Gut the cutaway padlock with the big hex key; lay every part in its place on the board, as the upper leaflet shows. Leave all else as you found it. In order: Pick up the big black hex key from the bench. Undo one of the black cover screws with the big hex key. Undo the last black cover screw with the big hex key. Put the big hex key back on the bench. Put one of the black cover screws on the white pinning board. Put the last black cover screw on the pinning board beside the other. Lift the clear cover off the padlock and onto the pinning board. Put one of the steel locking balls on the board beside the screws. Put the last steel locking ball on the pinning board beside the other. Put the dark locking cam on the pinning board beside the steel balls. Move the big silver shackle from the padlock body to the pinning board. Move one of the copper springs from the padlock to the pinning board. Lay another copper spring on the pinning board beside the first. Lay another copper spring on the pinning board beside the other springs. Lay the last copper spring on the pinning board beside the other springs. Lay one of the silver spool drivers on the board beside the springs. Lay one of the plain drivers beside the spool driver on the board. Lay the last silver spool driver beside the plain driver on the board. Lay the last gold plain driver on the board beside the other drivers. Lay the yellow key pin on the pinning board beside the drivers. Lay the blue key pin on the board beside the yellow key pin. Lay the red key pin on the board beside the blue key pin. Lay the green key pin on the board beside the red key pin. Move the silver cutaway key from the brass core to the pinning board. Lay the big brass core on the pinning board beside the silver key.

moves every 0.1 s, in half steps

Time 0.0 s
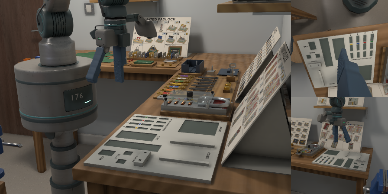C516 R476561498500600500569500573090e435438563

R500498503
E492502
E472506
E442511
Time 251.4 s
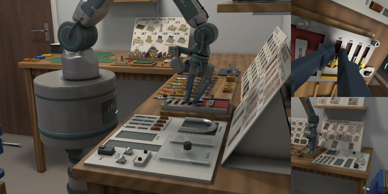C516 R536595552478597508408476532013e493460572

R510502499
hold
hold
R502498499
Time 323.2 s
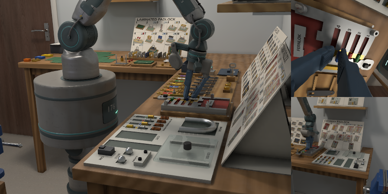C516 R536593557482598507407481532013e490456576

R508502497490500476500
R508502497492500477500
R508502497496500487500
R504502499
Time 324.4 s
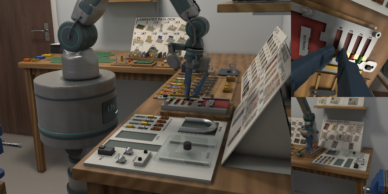C516 R536592557485599505407484532013e488455576

R484510503509500527500
R488514502506500517500
R494516500503500509500
R498510501
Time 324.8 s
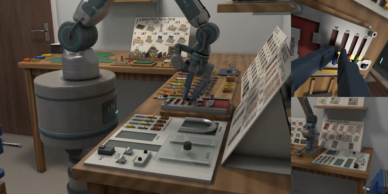C516 R534595557471595510410470531013e495460574

hold
hold
hold
R500504500
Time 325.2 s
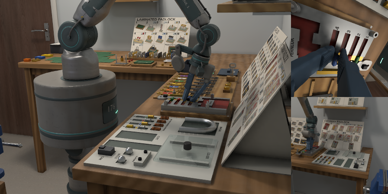C516 R535595557471595510410469531013e495461574

R502508499
R502506499
hold
hold
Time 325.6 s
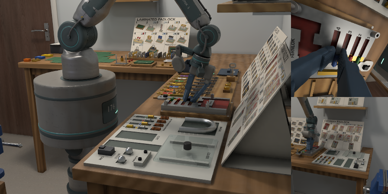C516 R535596557471595510410470531012e496462573

R500504500500500500496
hold
hold
hold
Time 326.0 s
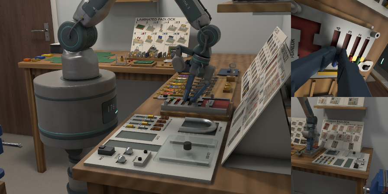C516 R535596557471595510410469531010e496462573

hold
hold
R500486500
R500472500
R498474501
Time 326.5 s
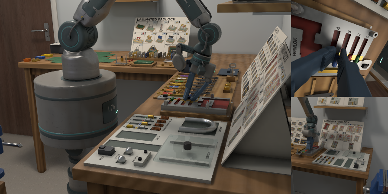C516 R535594557471595510410469531010e494460574

hold
hold
R498498501
R493494498500498500500
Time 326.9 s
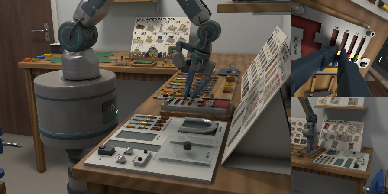C516 R535592557471595510410470531010e494460574

R478484484501482502500
R458476468501462502500
R436482449501444504500
R423492437501432506500
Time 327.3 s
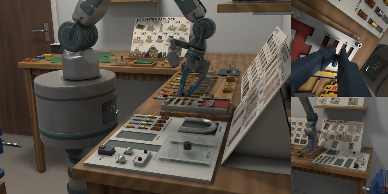C516 R527589550468595503406468507010e489456574

R417500431499426508500
R419500430496424506500
R419500431497424505500
R419500431495424507500
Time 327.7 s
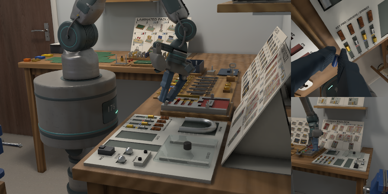C516 R509589535468593484418464456010e481451572

R422500430493424505500
R424500431492424504500
R428504436492428506500
R437514445494436505500
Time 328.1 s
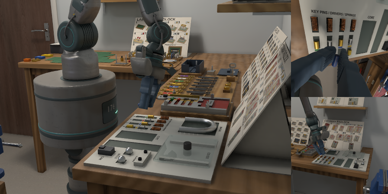C516 R493590520479591465455459420010e471446569

R461534467495460503500
R482546488
R496532499497498499500
R499510503
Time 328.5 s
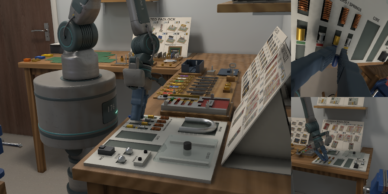C516 R488598515485591461471458414010e473450562

hold
R499496503500500500500
hold
hold
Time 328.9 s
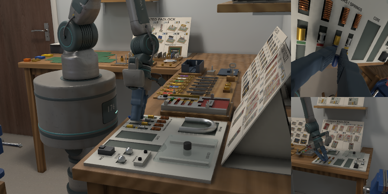C516 R488598516485591460470458414010e473450562

R502504499
R506510498
hold
hold
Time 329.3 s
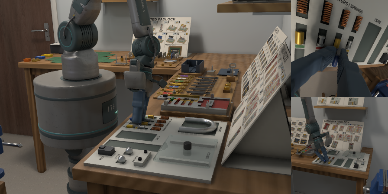C516 R489600515485591460470458414010e474451561

hold
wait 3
R499498503
R499498504
hold
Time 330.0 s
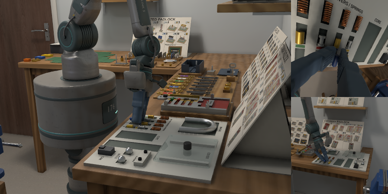C516 R489600515485591460470458414010e474451561

hold
hold
R498504501
R498508501
R499506503
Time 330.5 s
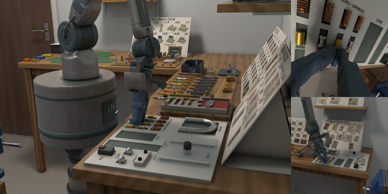C516 R489601515485591461470458414010e475452560

hold
hold
hold
R499498503500500500503
hold
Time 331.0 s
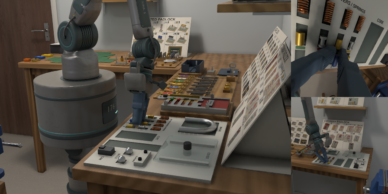C516 R489601515485591461470458414011e475452560

hold
hold
R499492503
R499478503
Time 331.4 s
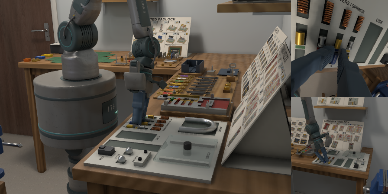C516 R489600515485591461470458414013e475452561

R499476503
R497486503
R498496501
hold
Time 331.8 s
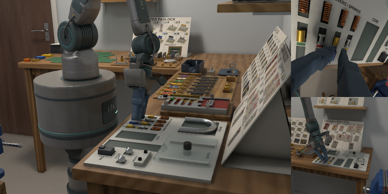C516 R489598515485591461470458414013e473450563

hold
R502462506
R507432514499506498500
R524444538503534497500
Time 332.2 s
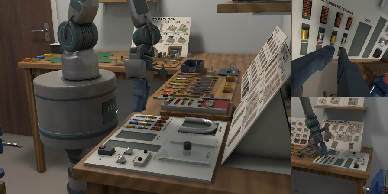C516 R490589517484591461466458416013e468445568

R544474563507564495500
R561494579509578496500
R564498587510580493500
R563498589509582492500
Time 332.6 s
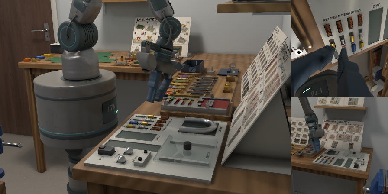C516 R503587534471593479423464447013e474447573

R563498587508582491500
R565498586506582490500
R567498584505582489500
R567500582503582488500
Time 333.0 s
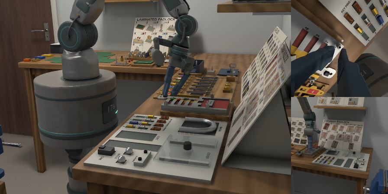C516 R517587552472596499404472500013e481450576

R562504577501580488500
R542518555501554492500
R520532526501524496500
R507526508
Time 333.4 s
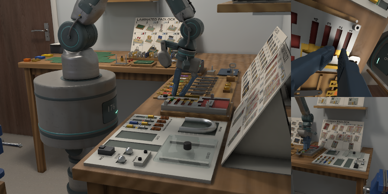C516 R525592561477597507408476532013e486452578

R501510504
hold
R496498501
hold
hold
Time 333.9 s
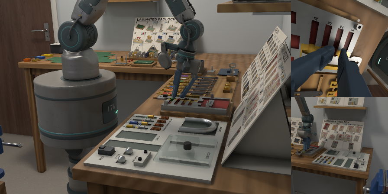C516 R525593561478597508408476532013e486453577

hold
R499498498
hold
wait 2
R496506501500502500500
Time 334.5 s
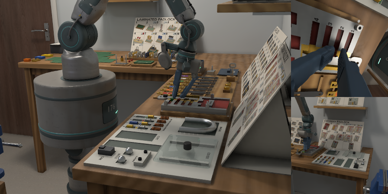C516 R525593561478597508408476532013e486453577

R496514501
R498514501
R502508499
R506504498
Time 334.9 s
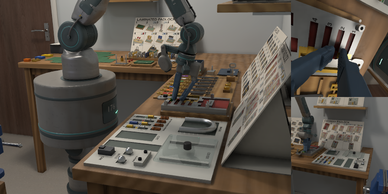C516 R525595561477597508408476532013e488454576

R509504497
R508504497
hold
hold
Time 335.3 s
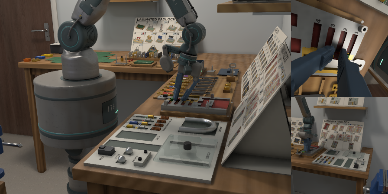C516 R527595560477597508408476532013e489455576

hold
R500498500
R502494499
R503492501
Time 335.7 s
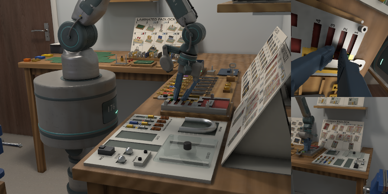C516 R527595560477597508409476532013e489455576

R503490501
R502490499
R504492499
R506492498
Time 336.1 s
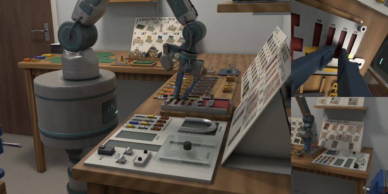C516 R527594560477597508408476532013e488454576

R508492497
R508496497499500496500
R508498497497500492500
R509500497495500485500
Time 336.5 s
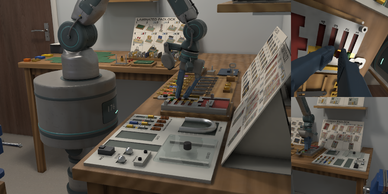C516 R529593560480598507408478532013e487454577

R511500496493500479500
R509502497492500475500
R508502497492500477500
R504502499495500487500
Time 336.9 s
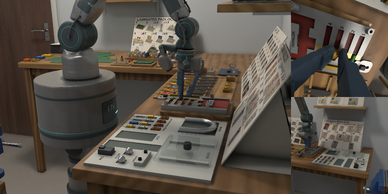C516 R532593559496600502406495533013e483450578

R504500499
hold
hold
hold
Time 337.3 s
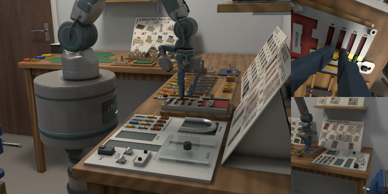C516 R532592559497600501406497533013e482450578

R498498501
R496494501499500503500
R488490502505500515500
R479490505510500530500
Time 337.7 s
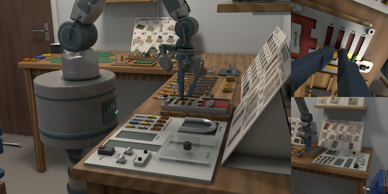C516 R531592559492600503406492533013e483450578

R480502503512500534500
R484512503510500528500
R490516501506500517500
R494516502503500508500
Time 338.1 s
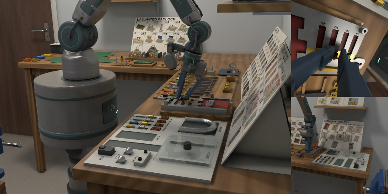C516 R528594559472596510410471532013e491457575

hold
R498502501
hold
hold
R500504500
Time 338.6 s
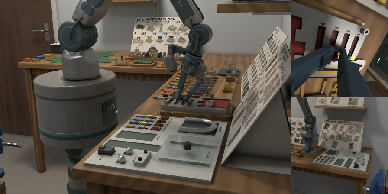C516 R528595559472595510410470532013e492458575

R502508499
hold
R500502500
hold
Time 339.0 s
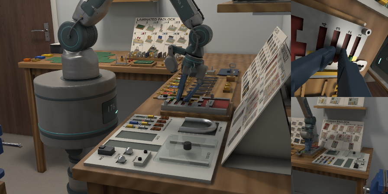C516 R529596559472595510410470532011e493458574

hold
R498502501500500500497
hold
hold
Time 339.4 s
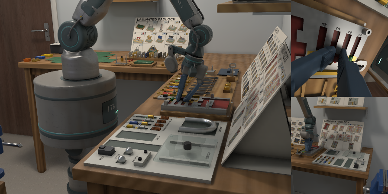C516 R529596559472595510410470532011e493458574

hold
hold
hold
R498484501
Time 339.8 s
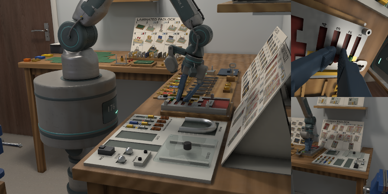C516 R529596559472595510410470532010e493459574

R498470501
R498474501
hold
hold
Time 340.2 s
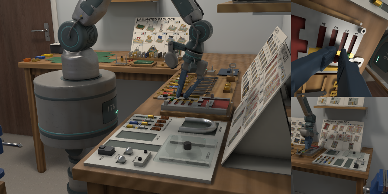C516 R529592559472595510410470532010e490456575

hold
R477484482501478502500
R454474463501452504500
R434482445500430506500
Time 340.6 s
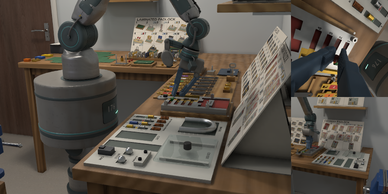C516 R523589553469595503406468509010e487454575

R423496433499414508500
R421500429498408508500
R421500428495408507500
R419500427493408508500
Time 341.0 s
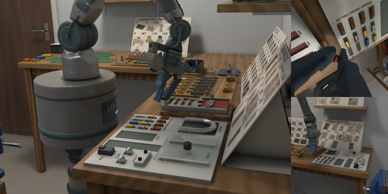C516 R506590538469593480423463448010e480450574

R422500427492408507500
R434504436492416507500
R444508448493424504500
R461526465494448502500
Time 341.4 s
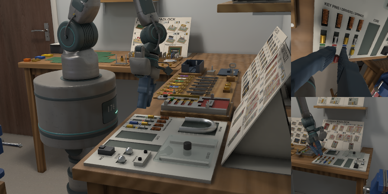C516 R492592525484591462466459416010e471445572

R477546484496478502500
R492542495
hold
hold
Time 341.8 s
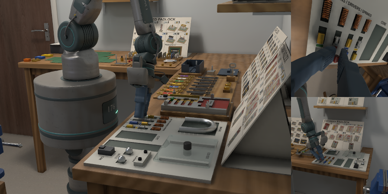C516 R490598523485591460470458414010e475449567

R497496503
hold
R499504503
R497508503499500498500
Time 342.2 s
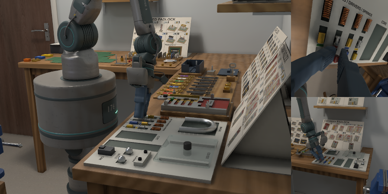C516 R490599524485591460470458414010e476450567

R497506503
hold
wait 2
R499504503
R498508501
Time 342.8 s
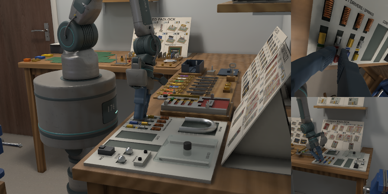C516 R490600524486591460470458414010e477450566

R498506501
hold
hold
R499498503
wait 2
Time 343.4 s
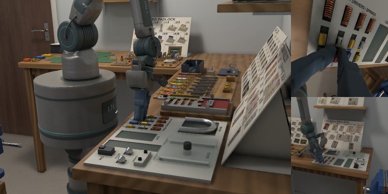C516 R490601524486591460470458415010e477451565

R499498503
hold
R499498503
hold
hold
R499498503500500500503
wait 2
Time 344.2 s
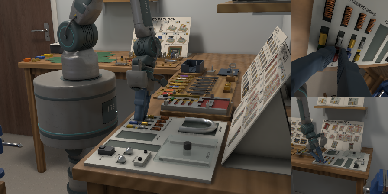C516 R490601524486591460470458415012e477451565

hold
R499492503
R499480503
R498476501
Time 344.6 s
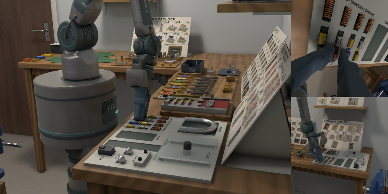C516 R490600524486591460470458414013e476450566

hold
R498496501
hold
hold
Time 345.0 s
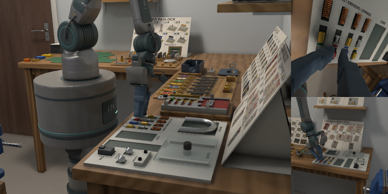C516 R490598524486591460470458414013e475449567

R500464506
R505434513500506500500
R517444532503532497500
R532474552507562495500
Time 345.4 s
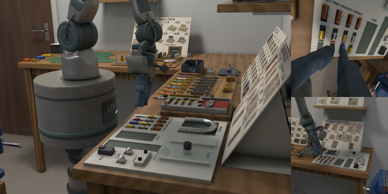C516 R492589527483591462461459418013e468444574

R546492567511578495500
R550498575510582494500
R550498578509582492500
R551498576508584491500
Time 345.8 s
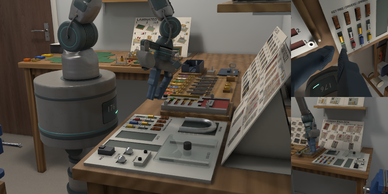C516 R502587542471594482419465452013e475446577

R553498574506584490500
R554498574504584489500
R553500572503584488500
R548504566501580488500
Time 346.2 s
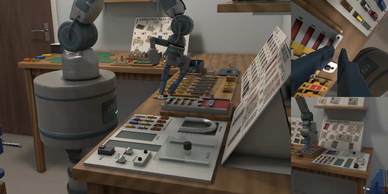C516 R514587557473596502404473509013e479448578

R532518545501552492500
R516532523501522496500
R504526507
R499510503
